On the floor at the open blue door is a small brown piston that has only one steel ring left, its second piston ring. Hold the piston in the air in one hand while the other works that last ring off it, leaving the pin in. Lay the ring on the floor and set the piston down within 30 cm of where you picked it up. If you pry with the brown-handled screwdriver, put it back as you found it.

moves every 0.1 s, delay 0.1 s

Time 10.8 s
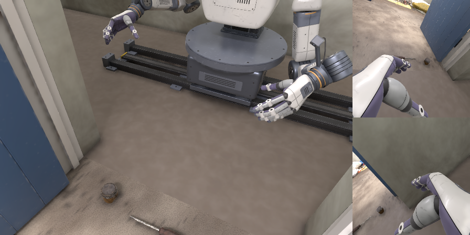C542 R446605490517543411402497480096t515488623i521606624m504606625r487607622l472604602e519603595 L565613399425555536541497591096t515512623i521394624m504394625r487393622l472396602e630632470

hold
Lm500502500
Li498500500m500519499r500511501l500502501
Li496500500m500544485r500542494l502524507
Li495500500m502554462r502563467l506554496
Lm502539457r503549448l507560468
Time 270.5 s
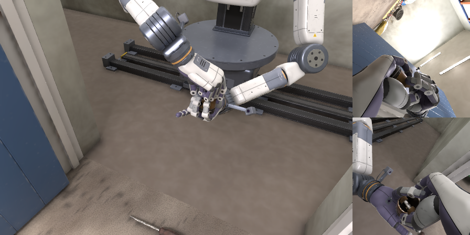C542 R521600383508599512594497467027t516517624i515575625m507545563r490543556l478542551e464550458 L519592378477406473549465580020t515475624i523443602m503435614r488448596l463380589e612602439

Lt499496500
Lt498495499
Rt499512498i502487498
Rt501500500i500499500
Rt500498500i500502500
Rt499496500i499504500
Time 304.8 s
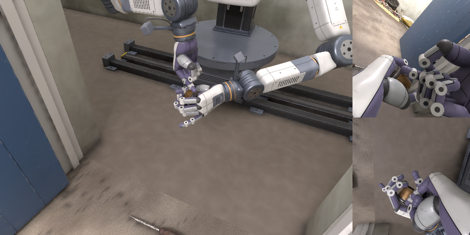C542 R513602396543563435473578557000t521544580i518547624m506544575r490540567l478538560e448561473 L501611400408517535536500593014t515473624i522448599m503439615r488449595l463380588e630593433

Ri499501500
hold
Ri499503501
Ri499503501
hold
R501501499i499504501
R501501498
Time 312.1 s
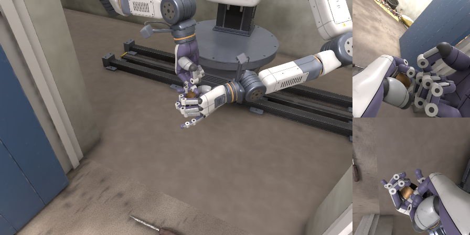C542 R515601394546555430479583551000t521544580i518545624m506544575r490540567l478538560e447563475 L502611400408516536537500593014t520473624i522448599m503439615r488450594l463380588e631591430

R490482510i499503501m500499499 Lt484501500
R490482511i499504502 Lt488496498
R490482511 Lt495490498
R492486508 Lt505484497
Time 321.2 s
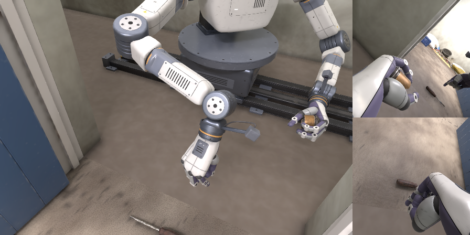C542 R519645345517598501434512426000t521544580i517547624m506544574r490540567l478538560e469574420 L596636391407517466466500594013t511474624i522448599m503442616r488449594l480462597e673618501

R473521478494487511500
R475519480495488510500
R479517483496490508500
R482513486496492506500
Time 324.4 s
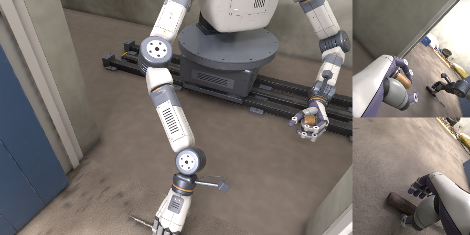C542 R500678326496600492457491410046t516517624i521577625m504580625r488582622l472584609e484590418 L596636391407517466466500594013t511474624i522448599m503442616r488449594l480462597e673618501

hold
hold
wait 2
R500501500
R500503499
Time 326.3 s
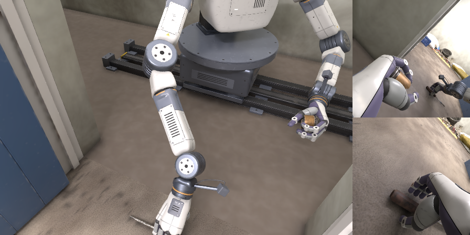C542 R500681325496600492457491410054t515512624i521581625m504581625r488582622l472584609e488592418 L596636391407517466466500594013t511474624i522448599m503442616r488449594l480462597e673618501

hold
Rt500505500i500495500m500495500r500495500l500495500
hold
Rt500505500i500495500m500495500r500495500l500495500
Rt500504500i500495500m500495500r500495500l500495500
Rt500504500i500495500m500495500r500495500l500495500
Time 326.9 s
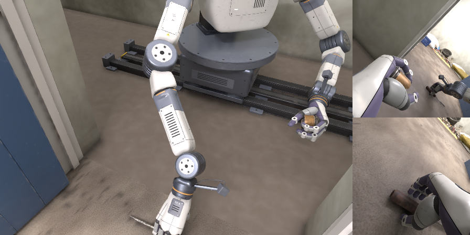C542 R500681325496600492457491410045t515516624i521576625m504576625r488577622l472579609e488592418 L596636391407517466466500594013t511474624i522448599m503442616r488449594l480462597e673618501

Rt500504500i500495500m500495500r500495500l500495500
Rt500504500i500495500m500495500r500495500l500495500
Rt500504500i500495500m500495500r500495500l500495500
Rt500504500i500495500m500495500r500495500l500495500
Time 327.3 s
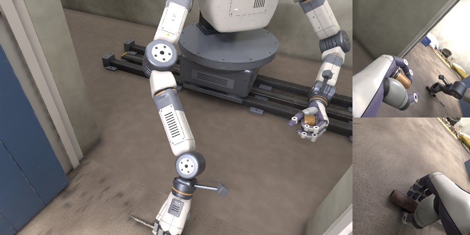C542 R500681325496600492457491410034t515521624i521570625m504570625r488571622l472572609e488592418 L596636391407517466466500594013t511474624i522448599m503442616r488449594l480462597e673618501

Rt500505500i500495500m500495500r500495500l501495500
Rt500505500i500495500m500495500r500495500l501495500
Rt500505500i500495500m500495500r500495500l500495500
Rt500506499i500497499m500499500r500494500l500495500
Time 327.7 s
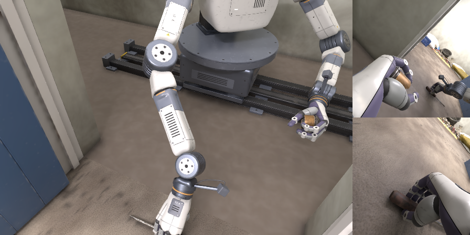C542 R500681325496600492457491410023t515525625i521564626m504564625r488565622l473566609e488592418 L596636391407517466466500594013t511474624i522448599m503442616r488449594l480462597e673618501

Rt502523493i499489496m500496498l500496500
Rt504538483i499482492m500492495r500495498
Rt505543479i499478491m500489495r500493497
Rt504540480i499476490
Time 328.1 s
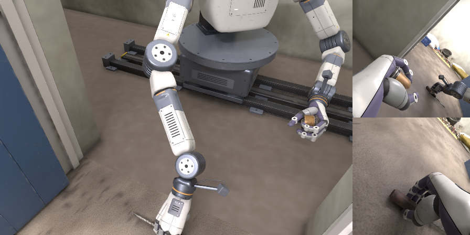C542 R500681325496600492457491410019t516528624i521563625m504563625r487561622l472561609e488592418 L596636391407517466466500594013t511474624i522448599m503442616r488449594l480462597e673618501

Rt503540480i499474489m501488495r501495498l500499500
Rt502540480
Rt500540480m501489496r501497499l500499500
Rt500542479i490478491
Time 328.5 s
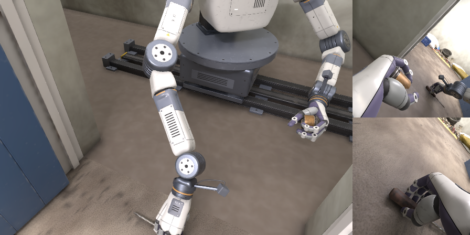C542 R500682325496600492457491410018t519529624i526563625m504562624r487561621l472560609e488592418 L596636391407517466466500594013t511474624i522448599m503442616r488449594l480462597e673618501

hold
hold
Rt506541479i500476489r501494498
hold
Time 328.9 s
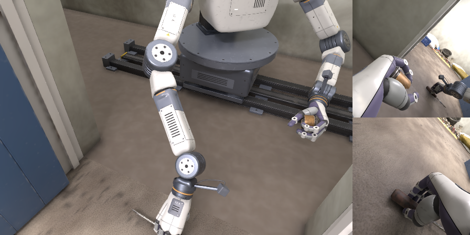C542 R500681325496600492457491410018t514529624i517563625m504562625r488561621l472559609e488592418 L596636391407517466466500594013t511474624i522448599m503442616r488449594l480462597e673618501

hold
hold
Rt503540480i504474489r500497499
hold
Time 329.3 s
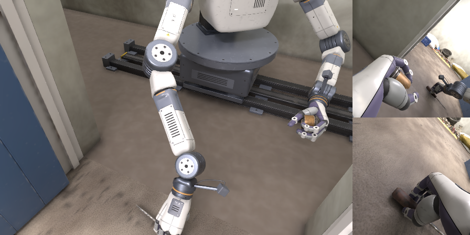C542 R500682325496600492457491410017t516530624i516563625m504561625r488559621l472559609e488592418 L596636391407517466466500594013t511474624i522448599m503442616r488449594l480462597e673618501

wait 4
Rt502540480m500489495
hold
hold
R500497501
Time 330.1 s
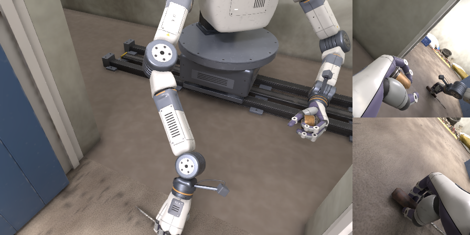C542 R500682325496600492457491410017t516530624i518563625m504561625r488559621l472559609e488592418 L596636391407517466466500594013t511474624i522448599m503442616r488449594l480462597e673618501

R501494501
R501488502t501540480i502473488
R502484503
R501478505
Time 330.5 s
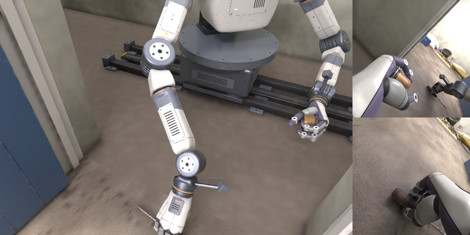C542 R500680326496600492457491410017t516530624i518563625m504561625r488559621l472559609e485591418 L596636391407517466466500594013t511474624i522448599m503442616r488449594l480462597e673618501

R503476506501500499500t502540481i498476490r500494498
R503474505
R503476505
R502479504t504540481i504473488
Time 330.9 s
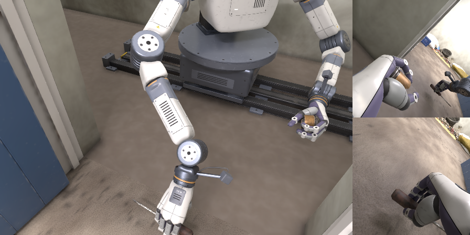C542 R501670328496600492457491410018t514530624i515563625m503562625r487560621l472559609e478585419 L596636391407517466466500594013t511474624i522448599m503442616r488449594l480462597e673618501

R502483504
R502487503
R501491502t504541480i498477490
R500495501i497479491
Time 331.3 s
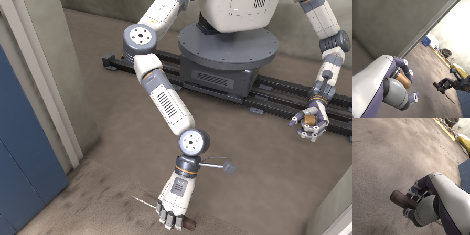C542 R502663330497600492457491410018t513528624i523561625m504561625r487562622l472559609e473581419 L596636391407517466466500594013t511474624i522448599m503442616r488449594l480462597e673618501

hold
Ri500477490
hold
hold
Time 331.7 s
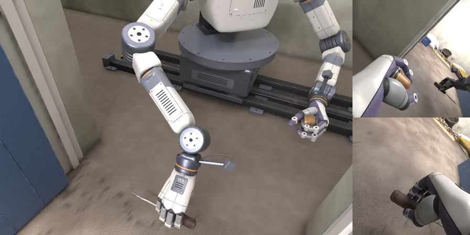C542 R502661330497600492457492410018t513529624i519562625m504561625r487561622l472559609e473580420 L596636391407517466466500594013t511474624i522448599m503442616r488449594l480462597e673618501

R501496501499505499500i502475489 L500500500502501498500
R502492503499511498500 L499500501503503497500
R503489505499516498500i500476490 L499500501505504495500
R503488506499519497500t505541480i495480492 L499501501507505493500
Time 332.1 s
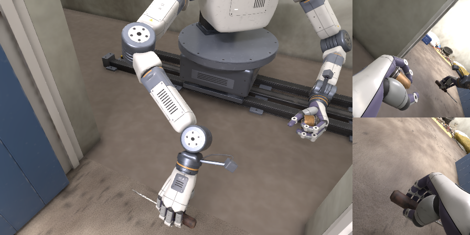C542 R502660330497600492450491414017t513528624i525561625m504561625r487561622l472559609e473580419 L596636392407519468468499595013t511474624i522448599m503442616r488449594l480462597e674617500

R503487506499520497500i492484493r500492497 L498500501508506492500
R502486505499520496500 L498500501508506492500
R503487506499520496500t507540480i498477490 L498501501508506491500
R503487506499520497500 L498501501508506491500
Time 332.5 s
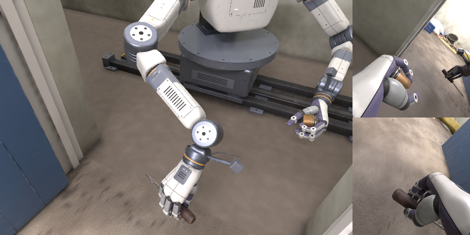C542 R503655333500600491428493431016t513530623i520563625m503561625r487560621l472559609e475579418 L595637392408531478474492596013t511474624i522448599m503442616r488449594l480462597e679610494

R503488506499520497500 L498501501508506492500
R503487506499520497500 L498501501508506492500
R502486506499520496500 L498501501508507491500
R503487506499520497500 L498501501508507491500
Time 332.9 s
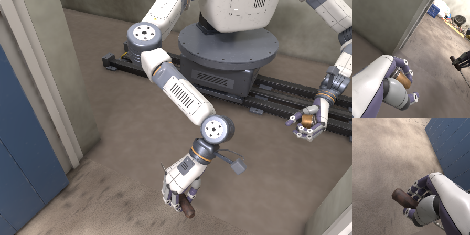C542 R505650335502599488411496454016t514530624i524562625m504561625r487560621l472559609e478579416 L594638393410543490481483597013t511474624i522448599m503442616r488449594l480462597e682602487

R503488506499520497500 L497501501508506492500
R504488507499519497500 L497501501508506492500
R504489508499519496500 L497501501508506491500
R506491509499520496500t507539481i496476489r501494498 L497501500508507491500
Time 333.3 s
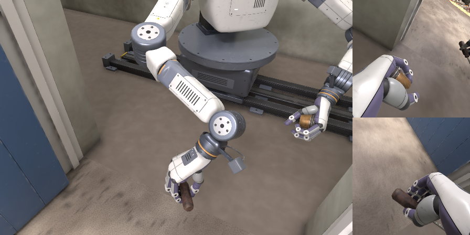C542 R506644338503599486402500481016t514530624i524562625m504561625r487560621l472559609e482578415 L593639394416554504487474596013t511474624i522448599m503442616r488449594l480462597e682596481

R507494510499520497500 L497502500508506492500
R508495511499520497500 L497501500508506492500
R508495512499520496500 L497501501508506492500
R507494512499520496500 L497501501508506491500
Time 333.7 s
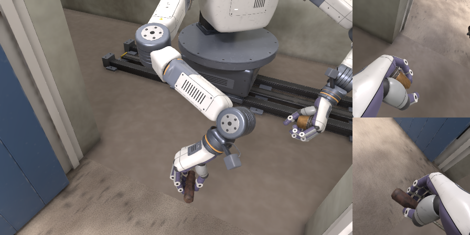C542 R509641342504598483401505510016t515530624i525562625m504561625r487560621l472559609e485578414 L592640395423562518492464593013t511474624i522448599m503442616r488449594l480462597e680591474

R508494511499519497500 L497502501508506491500
R509495512499519497500 L497502501508507492500
R508495512499520496500 L497502501508507492500
R508495512499520496500e502496498 L496502501508506492500
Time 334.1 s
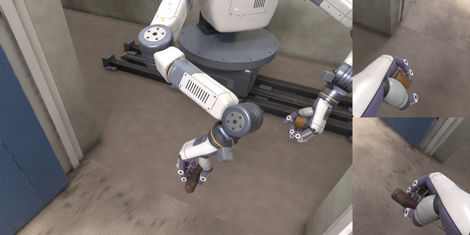C542 R512639347503598480408511537016t515530624i525562625m504561625r487560621l472559609e487579413 L592642396433567532496454588013t511474624i522448599m503442616r488449594l480462597e676588467

R508494511499520496500e501490497 L496501500507506491500
R508494512499520497500i495475489e500486496 L497502500508506491500t507500501l501502496
R508495512499520497500e499487497 L497502501508506492500t510501501
R508496513499519496500e496488498 L497503501508506492500t511502501l501502496
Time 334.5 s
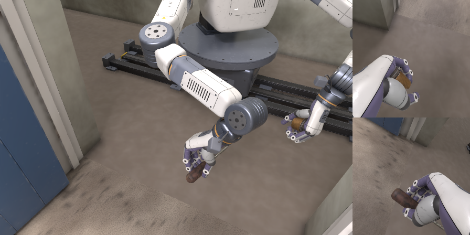C542 R515637352502597478423516561016t515530624i524562625m504561625r487560621l472559609e488576412 L591643397445570545497444583014t513474624i522448599m503442616r488449594l480462596e669584460

R509498515499519496500e494487499 L496502501508506492500t506499501l502502495
R510500517499520496500e492489501 L496502501507506491500t498495501
R511502520499520496500e490492502 L496503501507506492500t489492500l502501495
R511503521499520496500 L497503501507506492500
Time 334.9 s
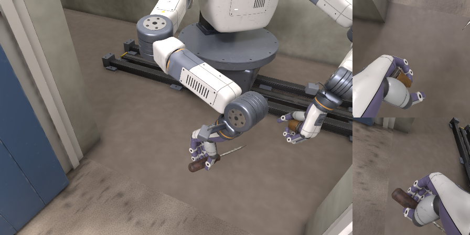C542 R519636358501597475444521580016t515530624i523562625m504561625r487560621l472559609e486571412 L590644398457569558497435576018t523479626i522448599m503443616r488450593l481465590e662582453

R511503521499520496500 L498502501506505493500t493493497l501500496
R511504520499520496500 L498502501505504495500t495490496l501501495
R510503520499520496500 L498501500504503496500t496489495l502502494
R511504521499520496500t507539481i497474488r501494498 L498501500503502497500t497490496l503503493
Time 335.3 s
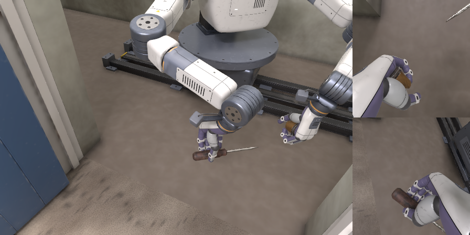C542 R523638366498596473470525592016t515530624i523562625m504561625r487560621l472559609e481572413 L589645399468567567496429570015t514475624i522448599m503443616r488450594l480465587e655580449

R511503521499520496500 Lt499493498l503504492
R512504521499520496500 L500500500500501499500t500496501l504504491
R512504521499520496500
R512504523499520496500t502539481m501492497
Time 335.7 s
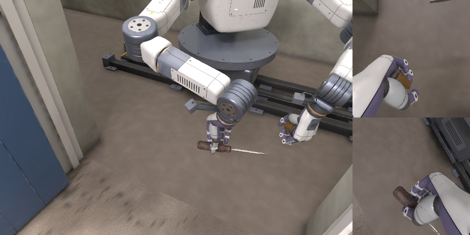C542 R528639375496596473499527596015t518531624i518563625m504559624r488556620l472559609e475575416 L589645399471566569496427568009t515469622i522448599m503443616r488450593l479468582e652580447

R514504527499519496500
R516505532499520496500 Lt500504502l502496505
R519505536499520496500 Lt500506502l501494509
R520505538499520496500t501538481 Lt499504502l500493509
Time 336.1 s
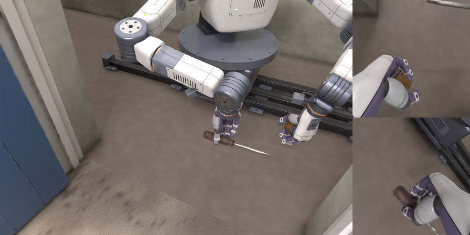C542 R533641386493596472527528592015t518531624i518563625m504560624r488556620l472559609e469577421 L589645399471566569496427568013t516473624i522448599m503443616r488450594l480468580e652580447

R519505537499518497500 Lt498499501l501494507
R517505534500516497500 Lt496495500l502499501
R514504528500514497500 Lt496490499l502503496
R511503522500511498500t500538481
